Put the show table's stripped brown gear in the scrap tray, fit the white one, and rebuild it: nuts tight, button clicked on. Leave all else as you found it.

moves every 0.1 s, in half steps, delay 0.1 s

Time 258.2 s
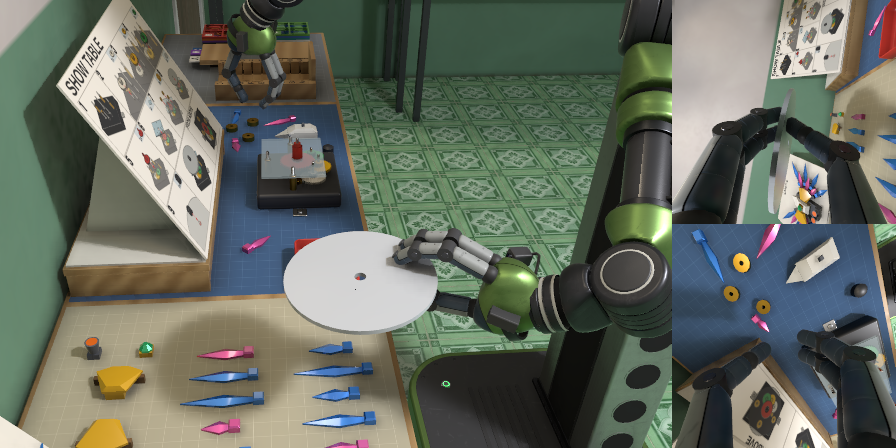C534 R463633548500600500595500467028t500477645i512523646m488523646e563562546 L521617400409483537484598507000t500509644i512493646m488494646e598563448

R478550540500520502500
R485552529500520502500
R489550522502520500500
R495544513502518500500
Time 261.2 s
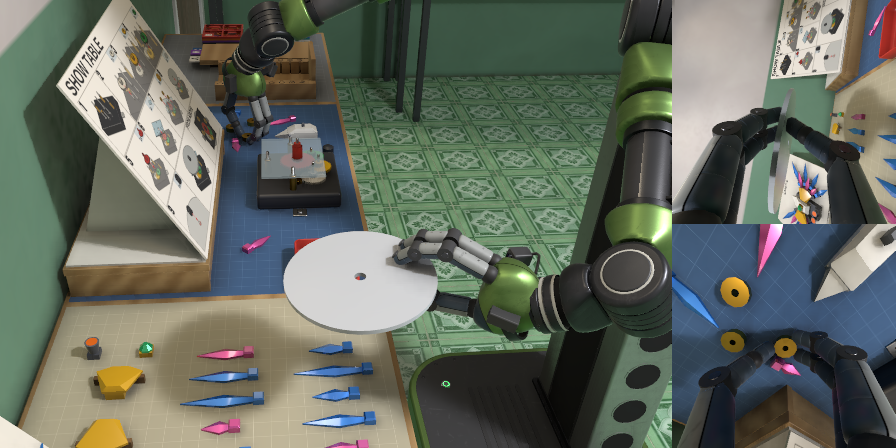C534 R457657558500600500582500443018t500482645i512517647m488517646e545555547 L521617400409483537484598507000t500509644i512493646m488494646e598563448

Rt500504498i500496498m500498499
Rt500513495i500490496m500492497
Rt500522490i500483493m500486494
Rt500522490i500482493m500484493
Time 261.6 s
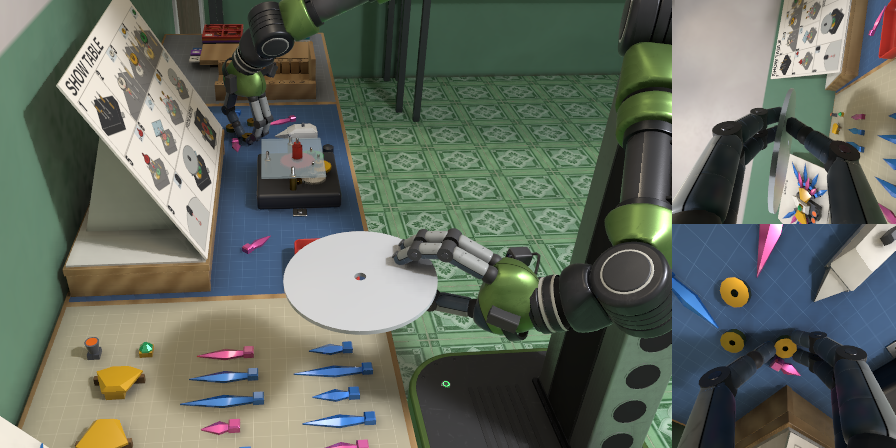C534 R457658558500600500582500443015t500483645i512516646m488516646e545555547 L521617400409483536484598507000t500509644i512493646m488494646e598563448

Rm500483493
hold
hold
R502478500500498500500
R502456498500492500500
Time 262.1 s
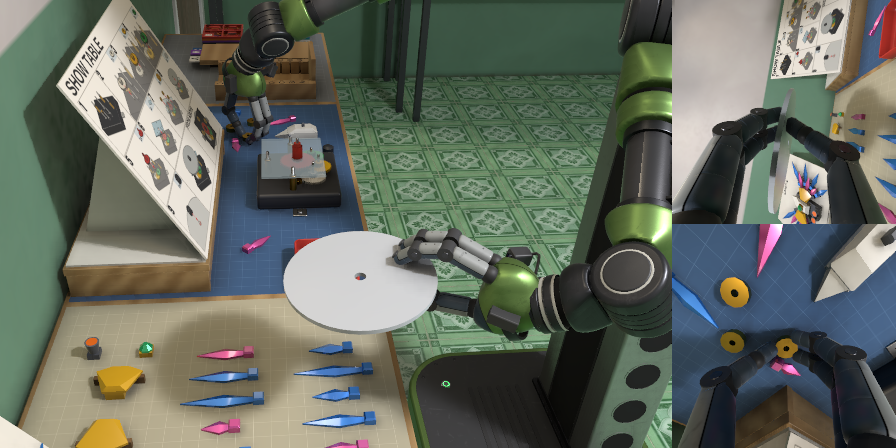C534 R457657558500600500582500443014t500485644i512516646m488516646e545555547 L521617400409483536484598507000t500509644i512493646m488494646e598563448

R506424493500482500500
R513402480500472500500
R522392458500464500500
R532396433500460500500
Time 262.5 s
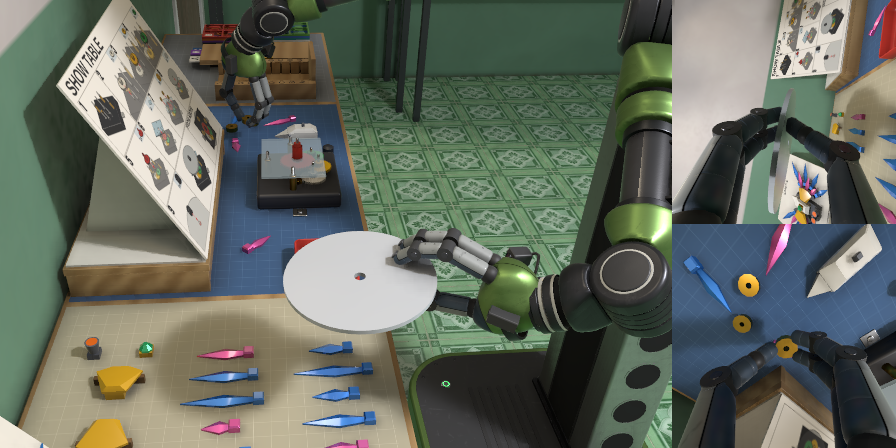C534 R457647557500600500587500450014t500485644i512516646m488516646e553559547 L521617400409483537484598507000t500509644i512493646m488494646e598563448

R541418409500460500500
R550444390500460500500
R554470379500460500500
R558484374498460500500
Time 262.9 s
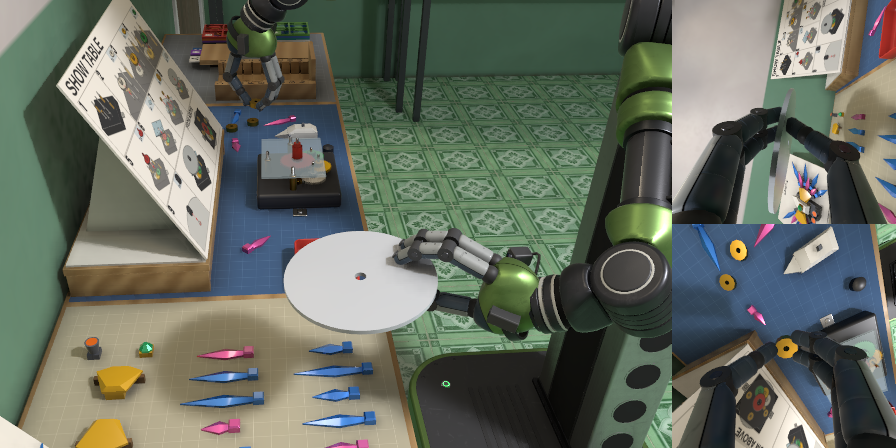C534 R463633543500600501596501471014t500485644i512516646m488516646e565562545 L522617400409483536484598507000t500509644i512493646m488494646e598563448

R558494372498460498500
R560498372498460498500
R560500374498460500500
R557502376498460500500
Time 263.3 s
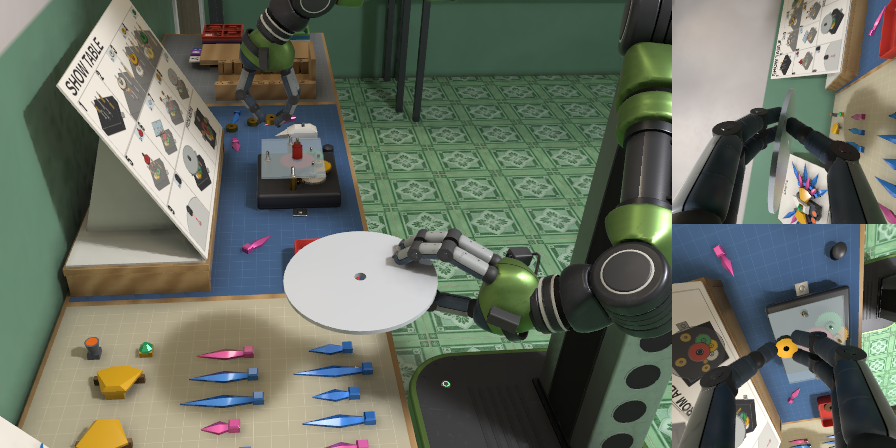C534 R474631520500600501600500496014t500485644i512516646m488516646e573563543 L521617400409483536484598507000t500509644i512493646m488494646e598563448

R553510387498460500500
R545520404498462500500
R531532435498466500500
R518536465498472500500
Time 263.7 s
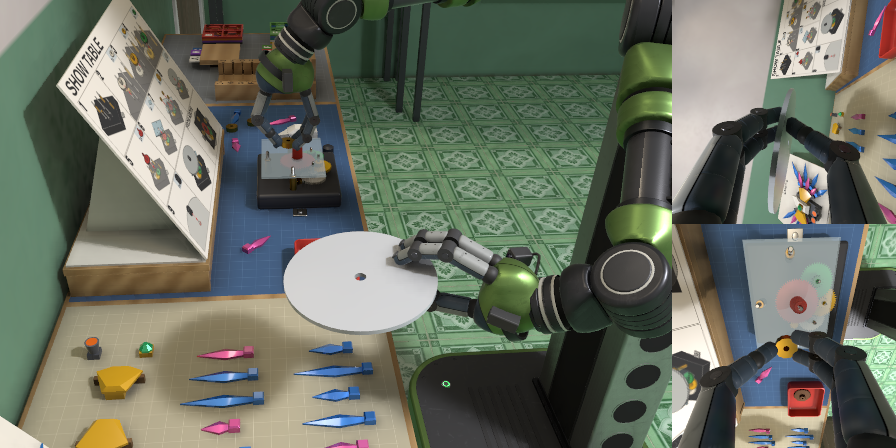C534 R482633501500600501598500519014t500485644i512516646m488516646e575563542 L521617400409483536484598507000t500509644i512493646m488494646e598563448

R507528487498480500500t500519491i500481492m500483492
hold
hold
hold
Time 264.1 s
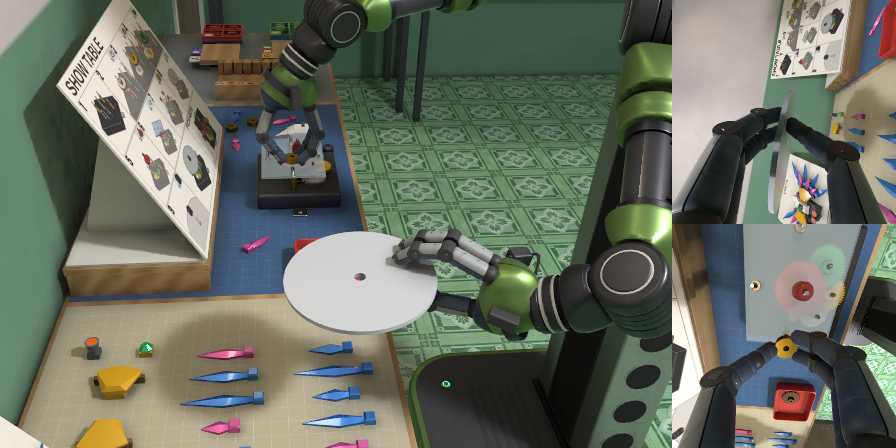C534 R483638498500600500596500530014t500484644i512516646m488515646e575563542 L521617400409483537484598507000t500509644i512493646m488494646e598563448

hold
R503504503
R503510503
R503514503
R504512501
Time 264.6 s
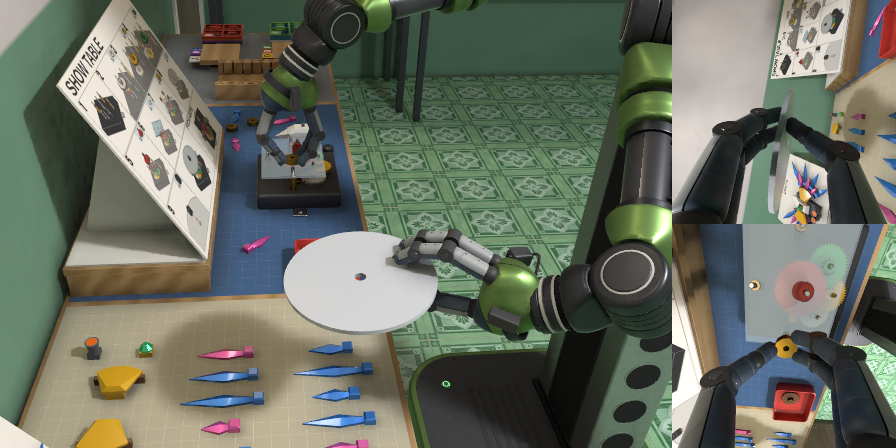C534 R483638498500600500595500530014t500484644i512516646m488515646e575563542 L521617400409483536484598507000t500509644i512493646m488494646e598563448

R504508501
hold
hold
hold
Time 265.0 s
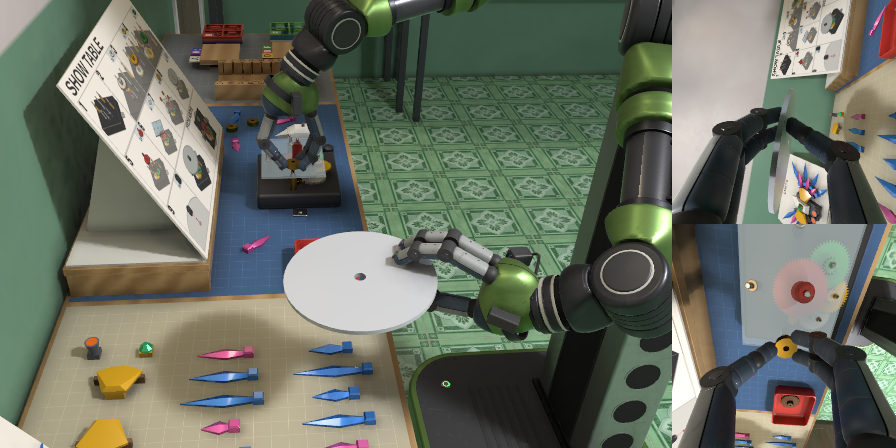C534 R483640498500600500595500530014t500484644i512516646m488515646e575563542 L521617400409483536484598507000t500509644i512493646m488494646e598563448

R502506500
R502510500500502500500
R502510502500510500500
R502504502500524500500
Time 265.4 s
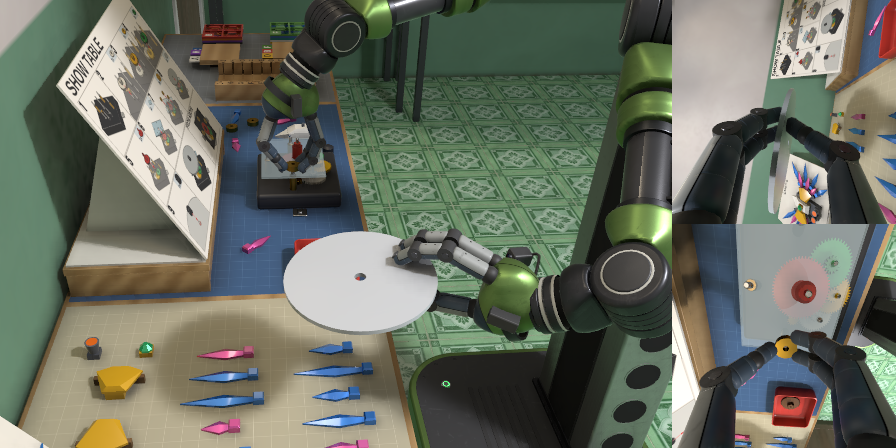C534 R483641498500600500596500529014t500484644i512515646m488515645e575563542 L521617400409483536484598507000t500509644i512493646m488494646e598563448

R503500503500552500500
R503500503500580500500
R503500503500610500500
R503500503502630500500
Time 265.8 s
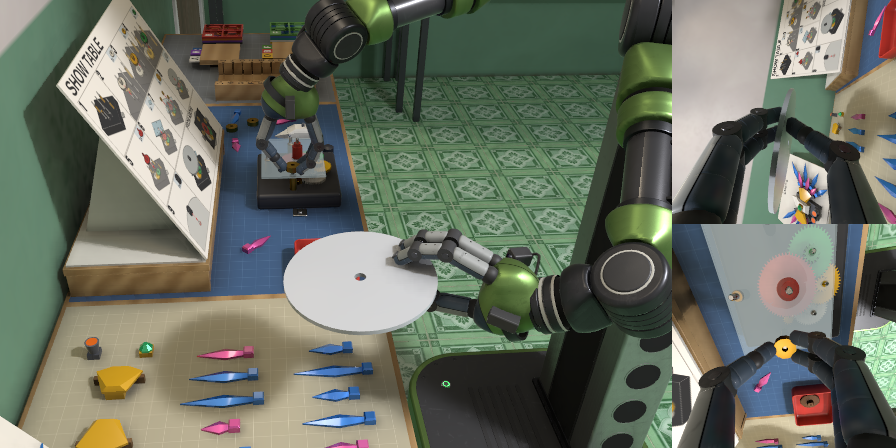C534 R483642498501600500600499498014t500483644i512514646m488514645e573563540 L521617400409483536484598507000t500509644i512493646m488494646e598563448

R503500503502640502500t500521491i500484493m500485494
R503498503503644503500
R503498503504646501500
R503498503502646500500
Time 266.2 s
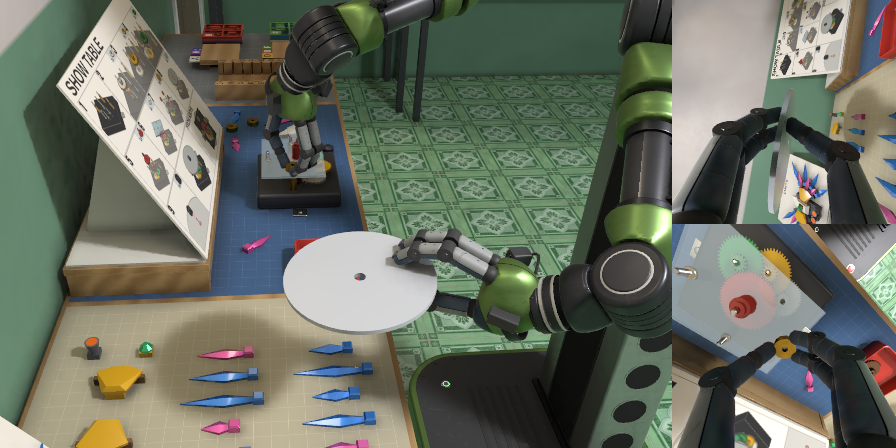C534 R483642499500600499569499428014t500483644i512514645m488514645e566561534 L521617400409483536484598507000t500509644i512493646m488494646e598563448

R503498503502646498500
R504498501502646498500
R504498501502646498500
R504498501500644498500
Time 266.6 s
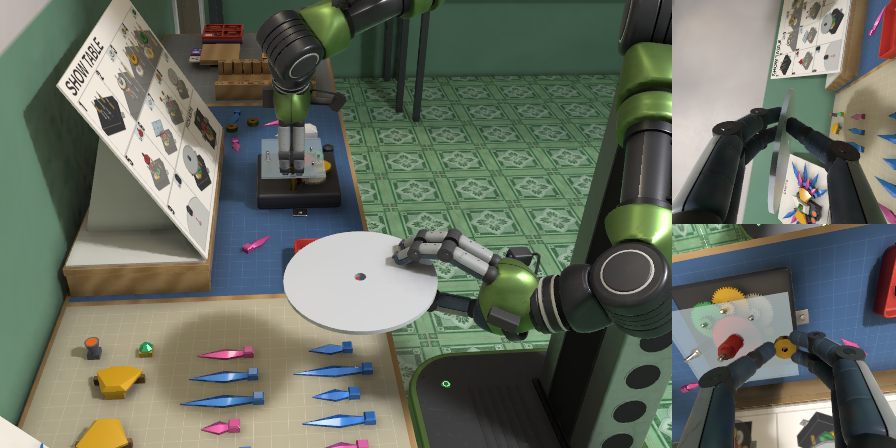C534 R483642499499600499493499400014t500483644i512514645m488514645e553556526 L521617400409483536484598507000t500509644i512493646m488494646e598563448

R504496501500634498500
R504496501500620498500
R504496501501590496500
R504496501500560498500t500516494i500488496m500489496
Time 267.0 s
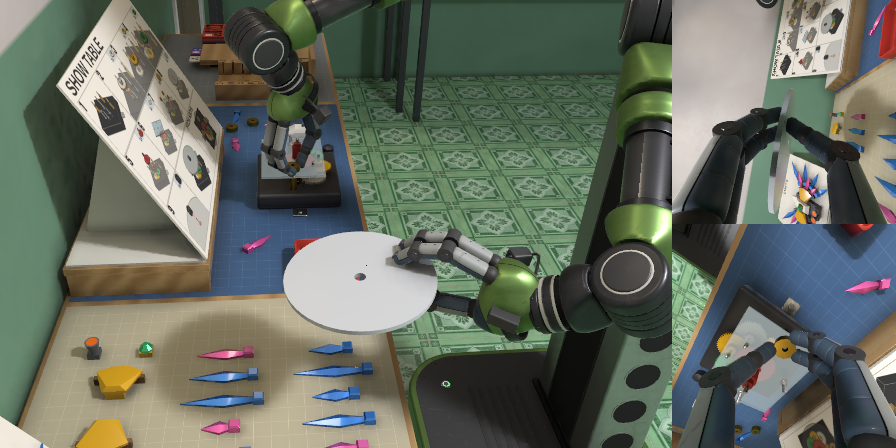C534 R484642499499600500427499432014t500483644i512514646m488514645e542551524 L521617400409483536484598507000t500509644i512493646m488494646e598563448

R503496503498524498500t500505499i500496499m500496499
R503494503498492500500t500499500i500501500m500501500
R503494503498452500500t500498500i500502500m500502500
R502494502500420500500t500497499i500502499m500502499
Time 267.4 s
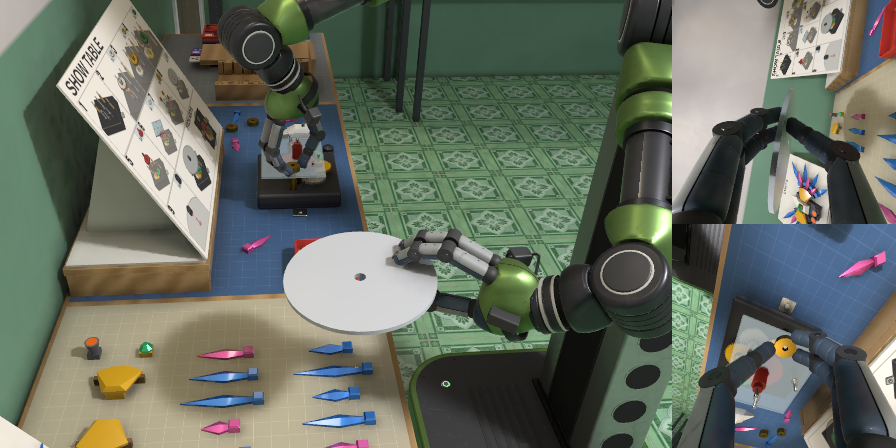C534 R484641499500600500419500442018t500482645i512517646m488516646e540550524 L521617400409483536484598507000t500509644i512493646m488494646e598563448

R502496502500390500500i500501499
R502498502502372500500m500501500
R502498502502360500500m500501500
R502498502502356500500t500499501i500502501m500502501
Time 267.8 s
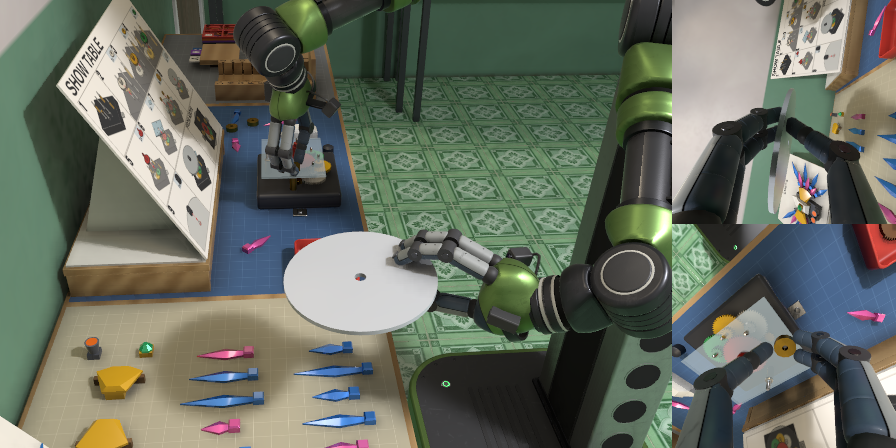C534 R484641499500600499468499405021t500479644i512518646m488518645e546553524 L521617400409483536484598507000t500509644i512493646m488494646e598563448

R500498502502356502500i500503501m500503501
R500498502502356502500t500498501m500503501
R500498502500356502500
R502498502500354502500i500502500
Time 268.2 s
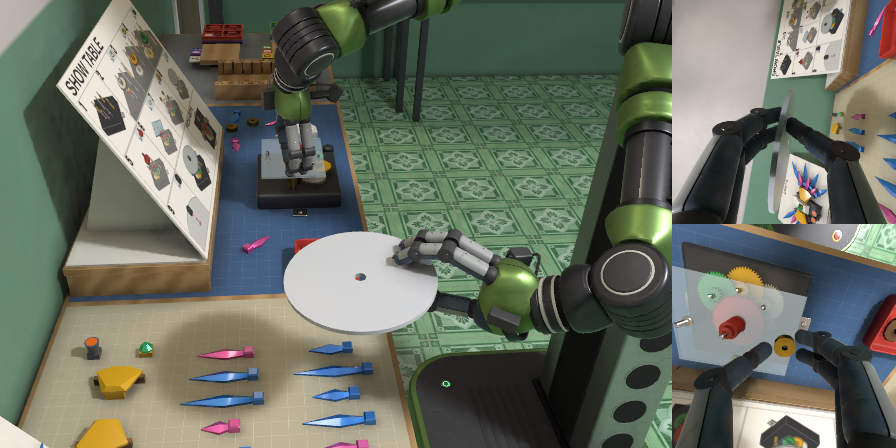C534 R483641499501600500539499408025t500478645i512520646m488520646e558559529 L521617400409483537484598507000t500509644i512493646m488494646e598563448

R500500500500354502500m500501500
R500500500499356504500i500501500
R500500500497366503500
R500500500497382503500t500503500i500496500m500497500
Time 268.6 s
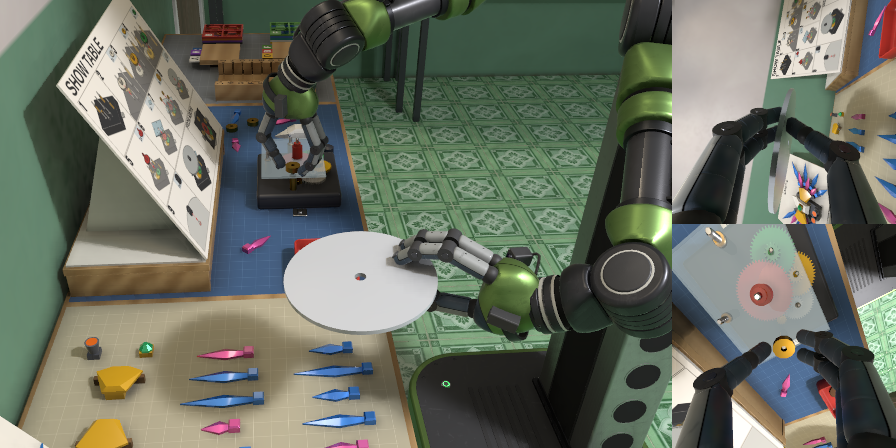C534 R484641499502600501597498477027t500477645i512522646m488521646e569562537 L521617400409483537484598507000t500509644i512493646m488494646e598563448

R498500500497412505500t500504500i500495500m500496500
R496500499497444505500
R500500502497478503500t500504500i500495500m500496500
R502498502498508502500t500499500i500495500m500496500
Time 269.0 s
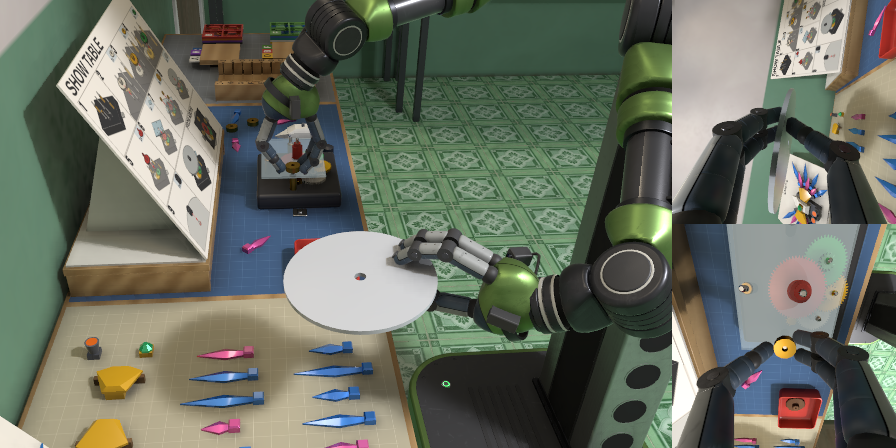C534 R483642498500600501597500525020t500481645i512518647m488518646e574563541 L521617400409483537484598507000t500509644i512493646m488494646e598563448

R503498503498546500500i500501500m500496500
R504500501500580500500t500508497i500495498m500495498
R502500500500610500500t500518493i500488495m500490496
R500498500502630500500t500519493m500490496
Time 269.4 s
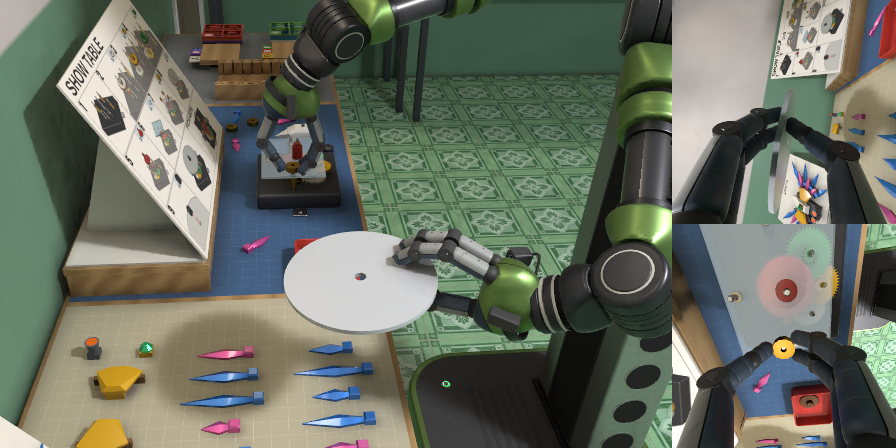C534 R484642499501600500600499506018t500480645i512516646m488515646e574563541 L522617400409483536484598507000t500509644i512493646m488494646e598563448

R502498502502640500500t500519493i500489496m500490496
R502498502502644502500t500520491i500487495m500488495 Li500527483m500522487
R503498503502646502500t500521490i500485494m500486494
R504498501502646500500
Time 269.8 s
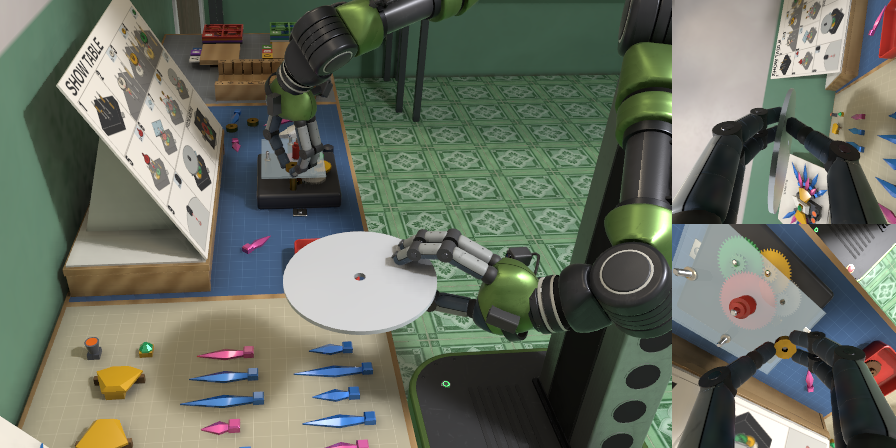C534 R483642499500600499569499427014t500483644i512514646m488515646e566561534 L521617400409483536484598507000t500509644i512493646m488494645e598563448

R504496501502646498500
R504496501503646497500
R504496501501644496500
R504496501500642498500
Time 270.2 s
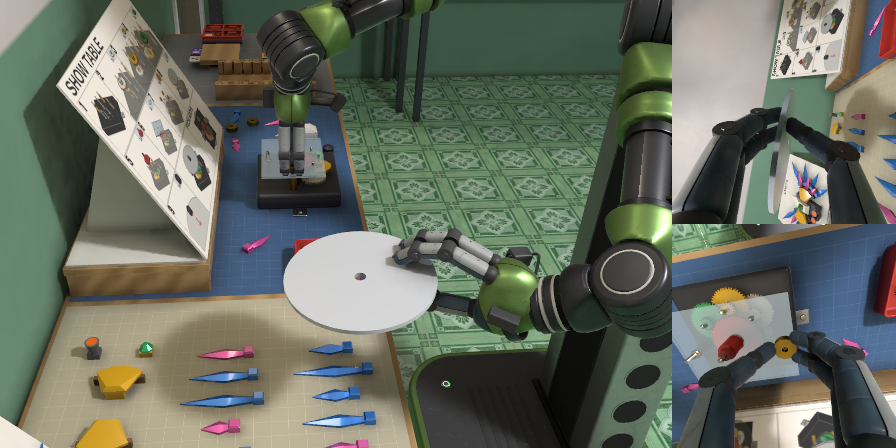C534 R483642499499600499492499400014t500483644i512514646m488515646e553556526 L521617400409483536484598507000t500509644i512493646m488494645e598563448

R504496501500634498500
R504496501501620496500
R504496501501590496500
R504496501498560498500t500515494i500488495m500489496
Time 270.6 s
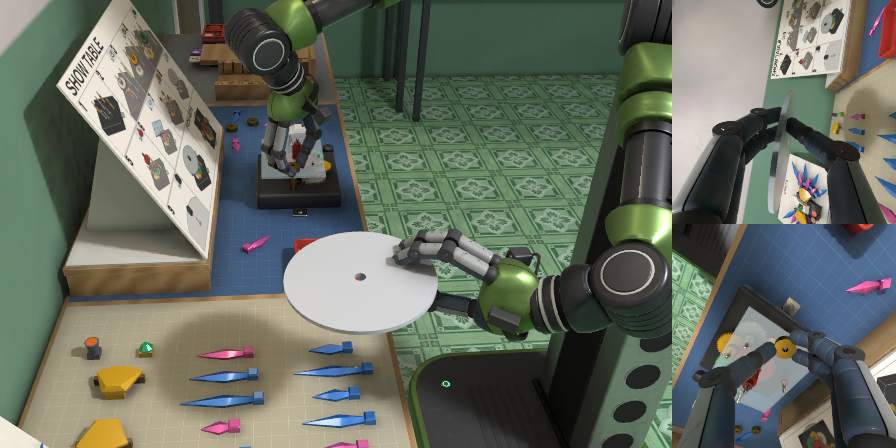C534 R484642499499600500427500432014t500483644i512514646m488515646e542551524 L521617400409483536484598507000t500509644i512493646m488494645e598563448

R504496501498524498500t500505498i500496499m500496499
R503494503498492500500t500499500i500501500m500501500
R502494502500452500500t500498500i500502500m500502500
R502494502500420500500t500497500i500503500m500503500
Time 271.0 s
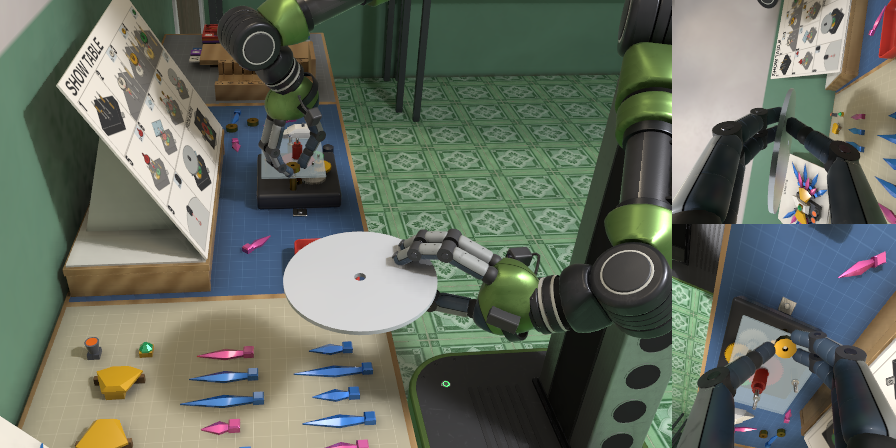C534 R484641499500600500419500442018t500482644i512517646m488517646e540550524 L521617400409483536484598507000t500509644i512493646m488494645e598563448

R502494502500390500500
R502496502500372500500
R502498502502362500500i500502500m500502500
R502498502502358500500t500499501i500503500m500502500
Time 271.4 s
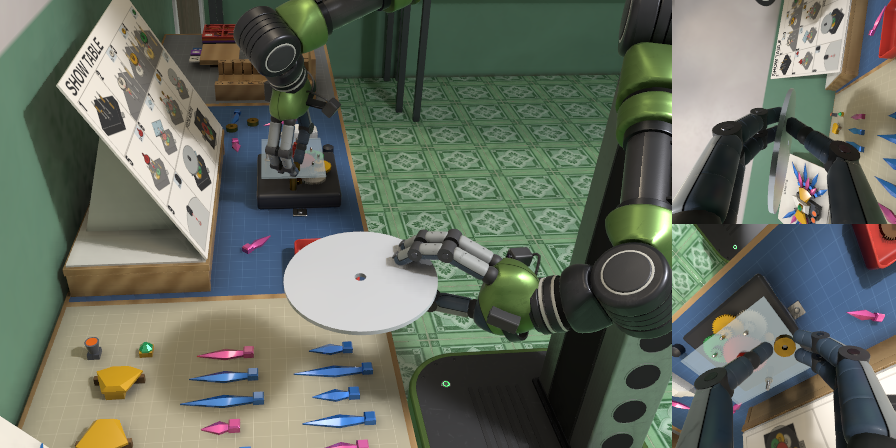C534 R483641499500600499468499405022t500479644i512519646m488519646e546553524 L521617400409483536484598507000t500509644i512493646m488494645e598563448

R502498502502356500500t500498501m500502500
R502498502502354502500m500502500
R500498502500354502500
R502498502500354502500
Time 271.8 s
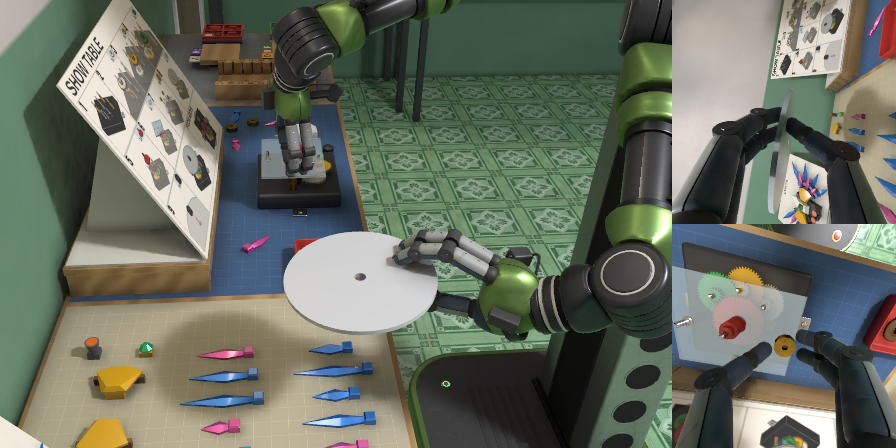C534 R483641499501600500548499413026t500478645i512521646m488521646e558559529 L521617400409483537484598507000t500509644i512493646m488494645e598563448

R500500500500356502500
R500502500499358504500
R500502500497366503500
R500502500497382503500t500504500i500496500m500497500
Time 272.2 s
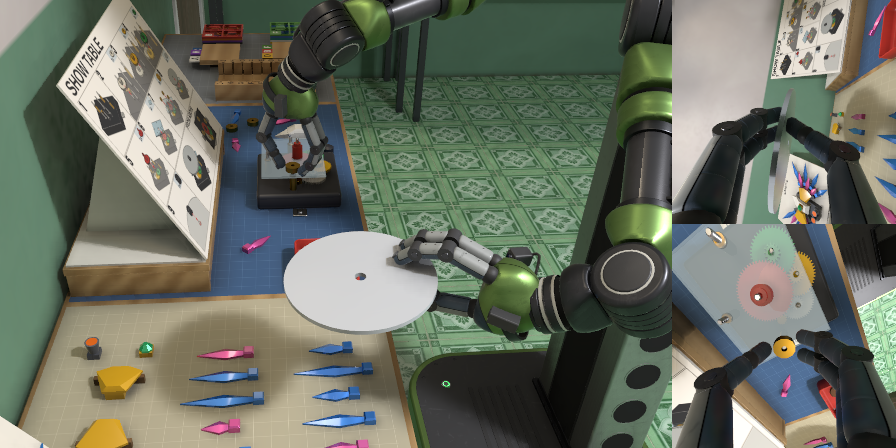C534 R484641499502600501597498477027t500477645i512522646m488522646e569562537 L521617400409483537484598507000t500509644i512493646m488494645e598563448

R498500500497412503500i500495500m500496500
R498498500497442503500t500505500m500496500
R500498500497468503500t500502500i500495500m500496500
Rt500499500i500495500m500496500
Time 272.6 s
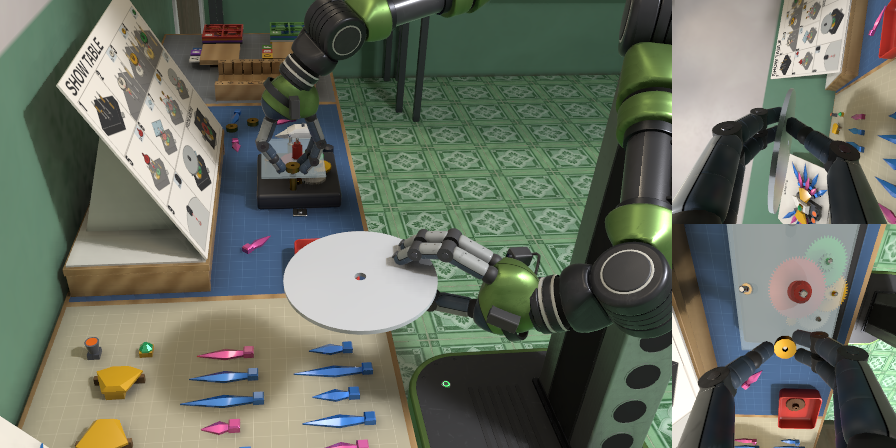C534 R483641498500600501597499526019t500481646i512517647m488518646e574563541 L521617400409483537484598507000t500509644i512493646m488494645e598563448

Ri500500499m500499500
Rt500509497i500495498m500495498
Rt500518493i500488495m500489496
Rt500524489i500482493m500483493
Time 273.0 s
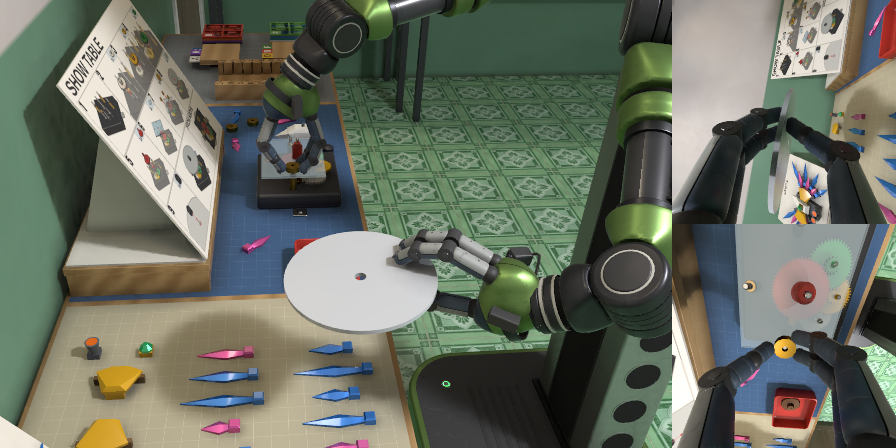C534 R483641498500600500596500529017t500482645i512516646m488516646e575563542 L522617400409483537484598507000t500509644i512493646m488494645e598563448

R502498500500504500500
R504498501500514500500t500521490i500483493m500483493
R504498501500536500500
R504498501500566500500
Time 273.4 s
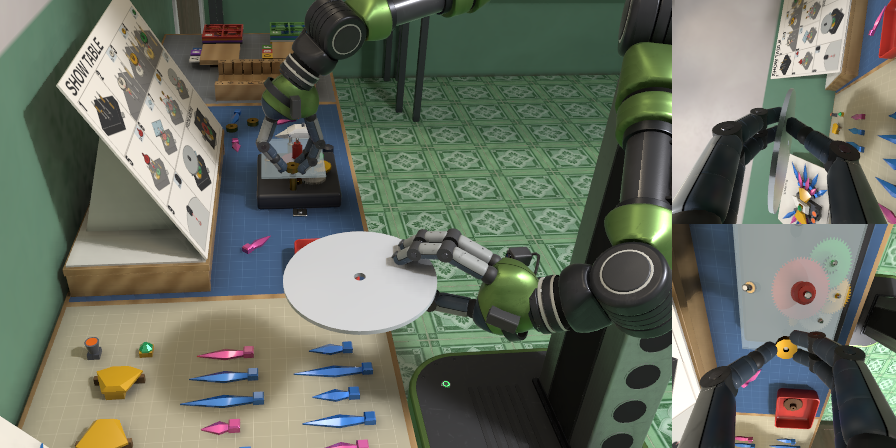C534 R483642499500600500597500525014t500484644i512515646m488516646e575563541 L521617400409483537484598507000t500509644i512493646m488494645e598563448

R506498501500598500500
R506498501500622500500
R504498501500636502500
R504498501502644502500
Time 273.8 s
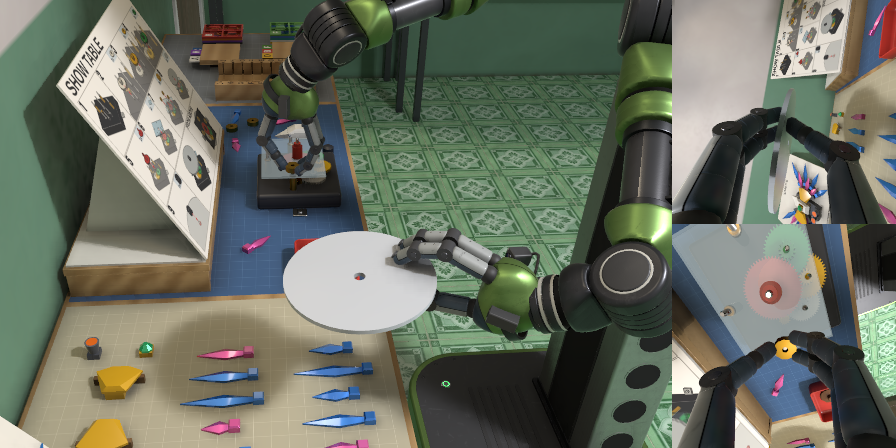C534 R483642499501600499596499471014t500483644i512514646m488515646e572563539 L521617400409483537484598507000t500509644i512493646m488494645e598563448

R504498501502646500500
R502498500502646500500
R502498500502646500500
R502498500502646498500
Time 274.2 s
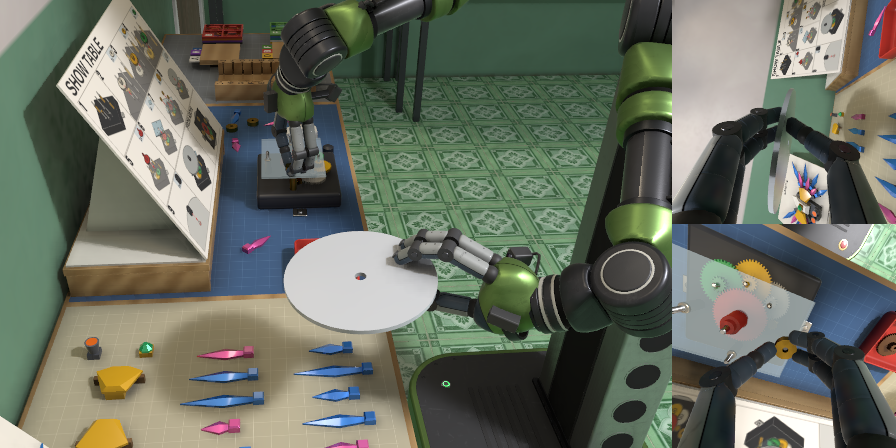C534 R484642499500600499552499415014t500483644i512514646m488515646e561560531 L522617400409483536484598507000t500509644i512493646m488494645e598563448

R502498500502646498500
R502498500502646498500
R502496500502640498500
R502496500501630496500
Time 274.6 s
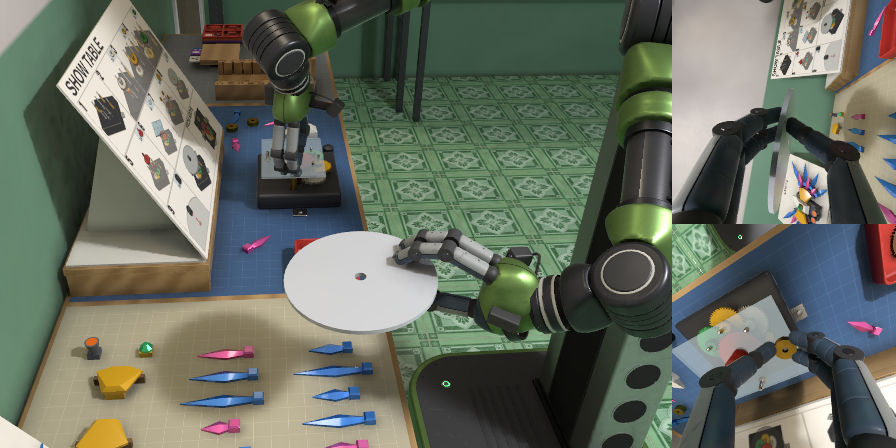C534 R484642499499600499462499407014t500483644i512514646m488515646e548554524 L522617400409483536484598507000t500509644i512493646m488494645e598563448

R502496502501606496500
R502496502500576498500
Rt500511496i500492497m500492497
R502496502500510500500t500499500i500499500m500499500
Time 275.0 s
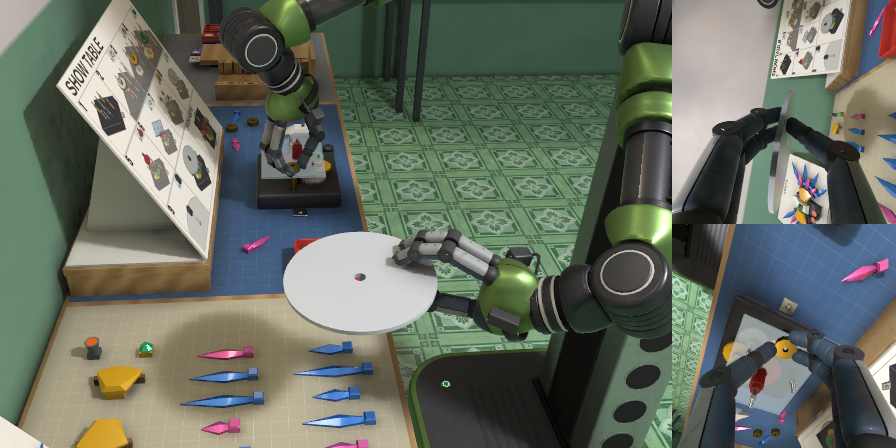C534 R484642499500600500418500442014t500484644i512514646m488515646e540550524 L521617400409483536484598507000t500509644i512493646m488494645e598563448

R502494502500474500500t500498500i500501500m500501500
R501494504498438500500t500498500i500502500m500502500
R501494504500404500500t500498500i500503500m500503500
R502496502500380500500m500503500
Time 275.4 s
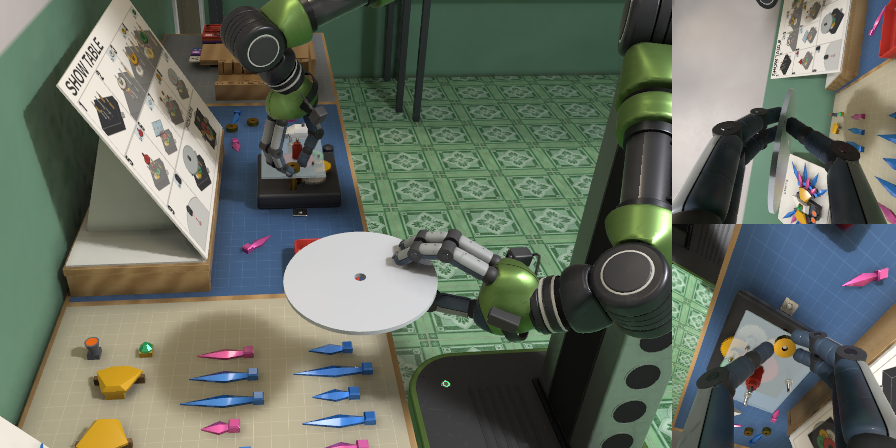C534 R484641499500600500430500429020t500480645i512517646m488517646e541551524 L521617400409483536484598507000t500509644i512493646m488494645e598563448

R502496502502366500500i500501499
R502498502502358500500i500502500m500502500
R502498502502356500500t500499500i500503500
R502498502502356500500t500498500m500502500
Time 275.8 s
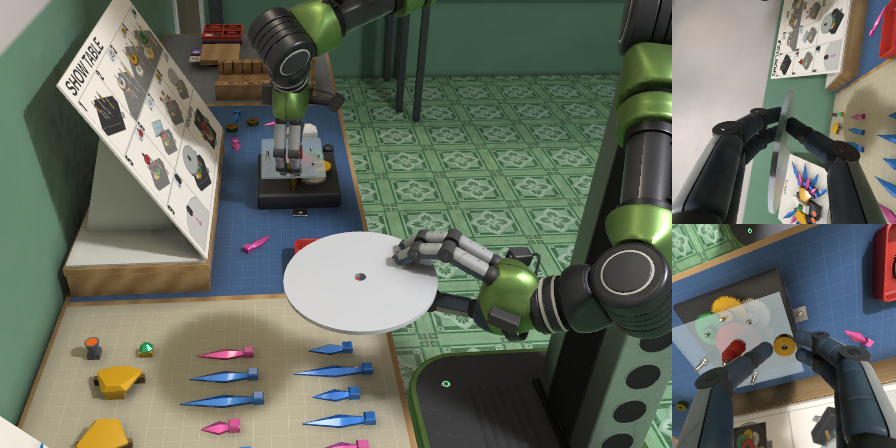C534 R483641499500600499499499400023t500479645i512519646m488520646e550555525 L521617400409483537484598507000t500509644i512493646m488494645e598563448

R502498502502356502500i500502500
R502500502500356502500
R502500500500354502500i500501500
R502500500500354502500
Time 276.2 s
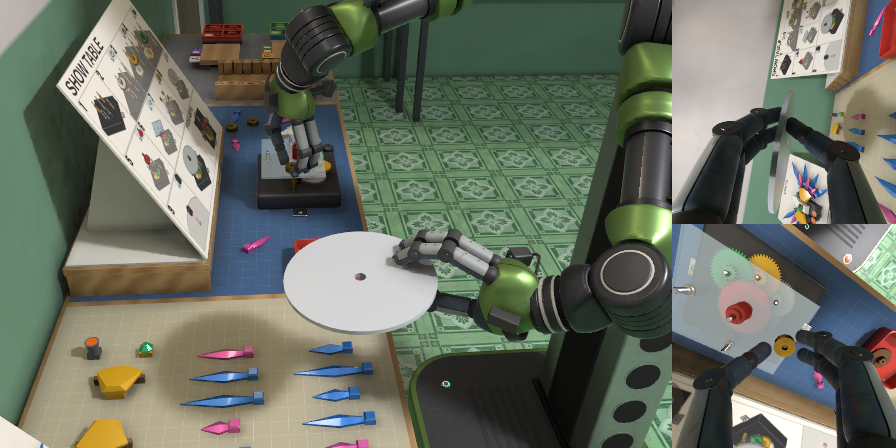C534 R483641499501600500573499432027t500477645i512521646m488522646e563560532 L521617400409483537484598507000t500509644i512493646m488494645e598563448

R500502500497360503500
R500502500497372503500 Lt500475485m500522488
R498500500497396503500t500504500i500496500m500496500
R498500500497428503500
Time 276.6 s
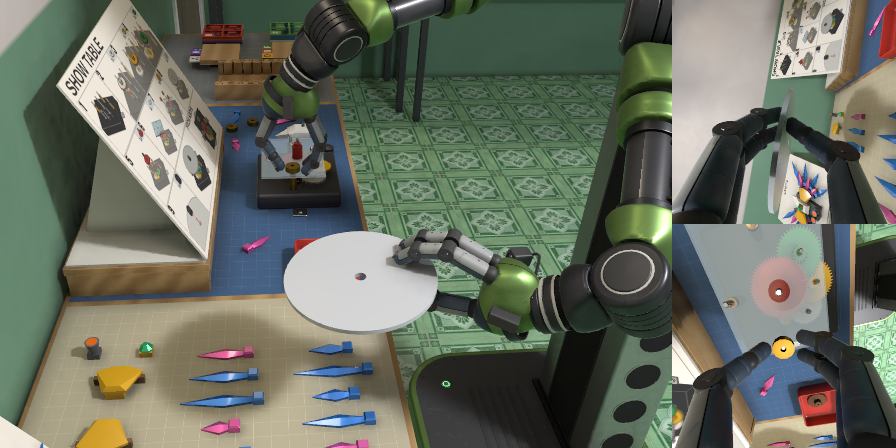C534 R484642499502600501600498504027t500477645i512522646m488522646e572563539 L522617400409483537484598507000t500509644i512493646m488494646e598563448

R498500502497462503500i500496500m500496500
R502500500498494502500t500504500i500496500m500496500
R504498501498528502500t500499500i500496500m500496500
R504498501500564500500i500496500m500501500
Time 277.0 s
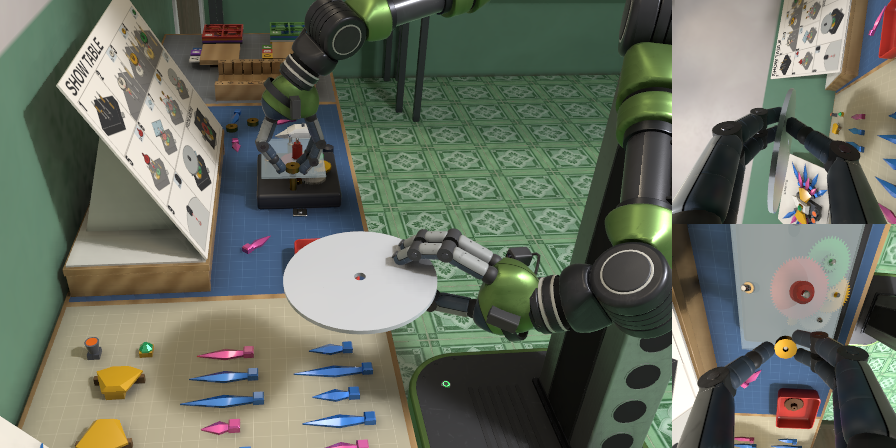C534 R483642498500600500597500524019t500481645i512517646m488518647e574563541 L521617400409483537484598507000t500509644i512493646m488494646e598563448

R503500503500596500500t500505499i500498499m500498499
R502500502500620500500t500515494i500493497m500491496
R500498502502636502500t500523490i500488495m500484494
R502498502502642502500t500524489i500486494m500485494
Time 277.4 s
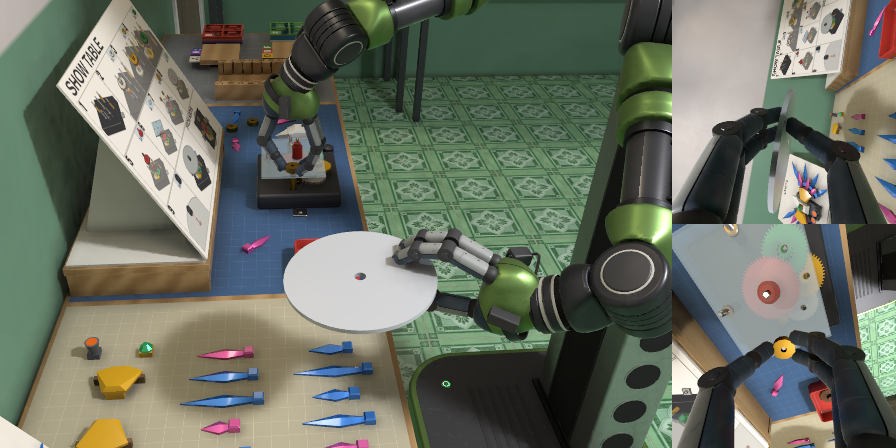C534 R484642499501600499596499471015t500482645i512514646m488515645e572563539 L521617400409483536484598507000t500509644i512493646m488494646e598563448

R502496500502644500500t500522490
R502496500502646500500
R502496500502646498500
R502496500502646498500
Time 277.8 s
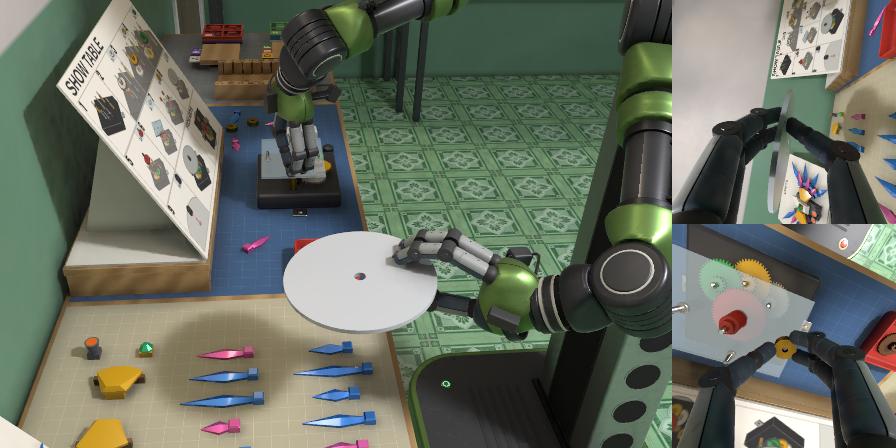C534 R483642499500600499543499410014t500483644i512514646m488515645e561560531 L521617400409483537484598507000t500509644i512493646m488494646e598563448

R502496500502644498500
R502496500502644498500
R504496501500640498500
R504496501500630498500
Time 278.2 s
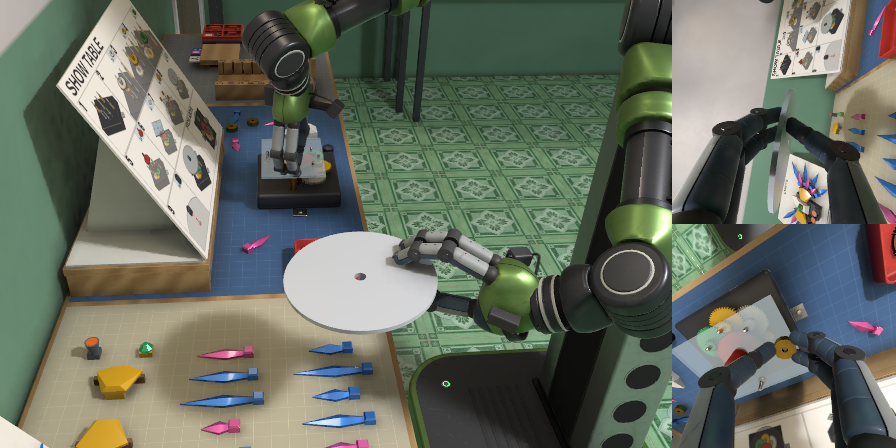C534 R484642499499600500462499407014t500483644i512514646m488515645e548554524 L521617400409483536484598507000t500509644i512493646m488494646e598563448

R503496503499606496500
R503496503499576496500
R503496503498540498500t500510496i500492497m500492497
R503494503498508498500t500499500i500499500m500499500
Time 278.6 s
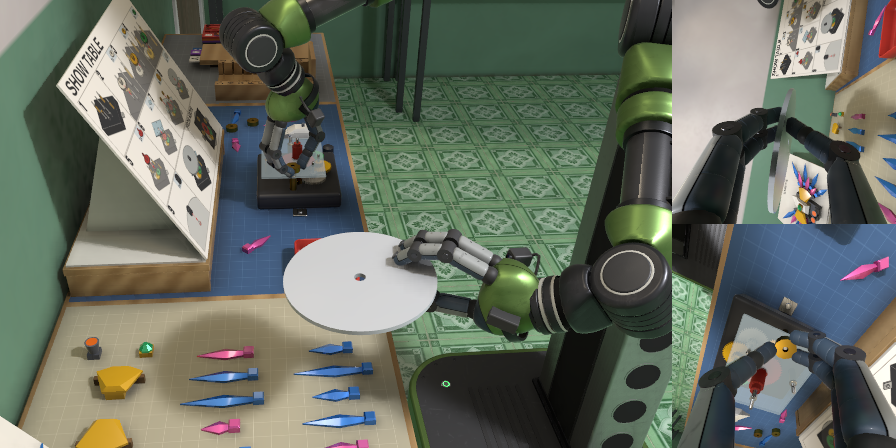C534 R484642499500600500418500443014t500483644i512515646m488515645e540550524 L521617400409483536484598507000t500509644i512493646m488494646e598563448

R502492502498472500500t500498500i500501500m500501500
R502492502498436500500t500497500i500502500m500502500
R502494502500404500500t500498500
R502496500500380500500m500502500
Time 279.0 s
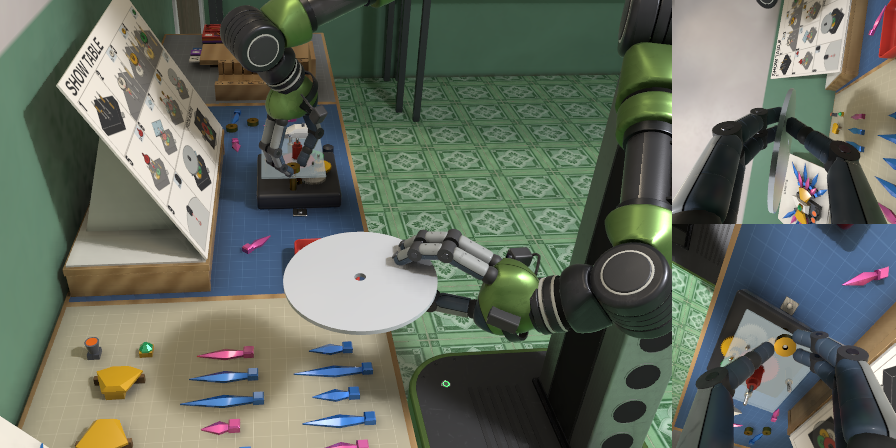C534 R484641499500600500430500429020t500480644i512518646m488517646e541551524 L521617400409483536484598507000t500509644i512493646m488494646e598563448

R502498500500366500500i500500499
R502498502502358500500i500502500m500502500
R502498502502356500500
R502498502502356500500t500499500i500502500m500502500
